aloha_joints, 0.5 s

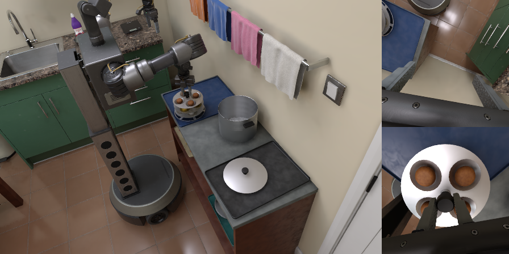R joints 100 3 -119 108 -60 1 -43, 437 -50 154, 0 0 -100, 82 -57 0, 31. L joints 147 50 -128 122 -80 33 162, 413 372 420, 0 0 -100, -16 99 0, 110. Torso joints 778. Base. Camera 46 -1363 1184, 20 69 -69, 91 -39 -12
[2.558, 0.879, -2.233, 2.134, -1.399, 0.574, 2.835, 1.00, 1.749, 0.056, -2.079, 1.884, -1.043, 0.026, -0.751, 0.28, 0.778, 0.000, 0.000, 0.000]

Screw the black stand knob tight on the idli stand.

[2.554, 0.880, -2.233, 2.136, -1.396, 0.569, 2.837, 1.00, 1.677, 0.088, -1.979, 1.870, -1.157, -0.013, 0.254, 0.00, 0.780, 0.000, 0.000, 0.000]
